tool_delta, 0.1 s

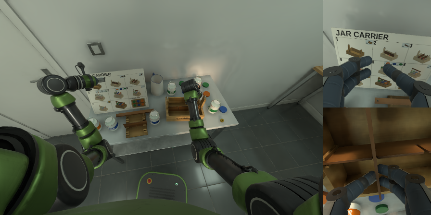R 208 707 533, -9 97 24, -100 -8 -5, 0, tips 0 -8 145, 12 7 146, -12 8 146. L -361 458 496, -12 64 76, 99 0 16, 18, tips 0 18 145, 12 -17 147, -12 -17 147. Base. Head 6 55. Camera 788, 0 82 57, 100 0 0

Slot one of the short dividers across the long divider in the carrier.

R502499510500500500500t500510495i500490495m500493497 L500500500t500500500m500500500 B500500500
